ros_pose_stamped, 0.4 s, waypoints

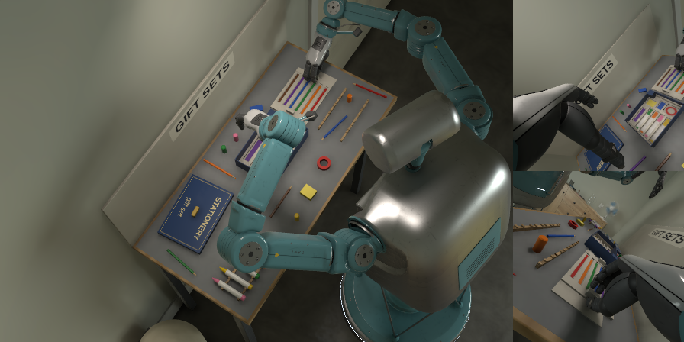R 616 -182 22, -4 22 -97, -15 96 22, 17, tips 15 30 124, 24 63 125, 6 62 125. L 471 188 325, 0 0 -100, -100 0 0, 96, tips 15 12 123, 21 -106 124, 4 -106 125. Base. Camera -111 673 1799, 33 -25 -91, -72 -69 -7
right_pose: {position: {x: 0.6164, y: -0.1825, z: 0.0225}, orientation: {x: 0.077, y: -0.991, z: -0.111, w: 0.013}}
right_gripper: {position: 0.0171}
right_thumb: {thumb_x: 0.0151, thumb_y: 0.0304, thumb_z: 0.1238}
right_index: {index_x: 0.0242, index_y: 0.0627, index_z: 0.1255}
right_middle: {middle_x: 0.0063, middle_y: 0.0622, middle_z: 0.1252}
left_pose: {position: {x: 0.4709, y: 0.1882, z: 0.3254}, orientation: {x: 0.707, y: -0.707, z: 0.000, w: 0.000}}
left_gripper: {position: 0.0960}
left_thumb: {thumb_x: 0.0152, thumb_y: 0.0120, thumb_z: 0.1231}
left_index: {index_x: 0.0212, index_y: -0.1057, index_z: 0.1242}
left_middle: {middle_x: 0.0041, middle_y: -0.1062, middle_z: 0.1253}
base: {forward: 0.0000, left: 0.0000, turn_left: 0.000}

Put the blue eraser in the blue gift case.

right_pose: {position: {x: 0.6159, y: -0.1824, z: 0.0729}, orientation: {x: 0.077, y: -0.991, z: -0.111, w: 0.013}}
right_gripper: {position: 0.0162}
right_thumb: {thumb_x: 0.0151, thumb_y: 0.0314, thumb_z: 0.1248}
right_index: {index_x: 0.0234, index_y: 0.0627, index_z: 0.1257}
right_middle: {middle_x: 0.0062, middle_y: 0.0624, middle_z: 0.1257}
base: {forward: 0.0000, left: 0.0001, turn_left: 0.000}
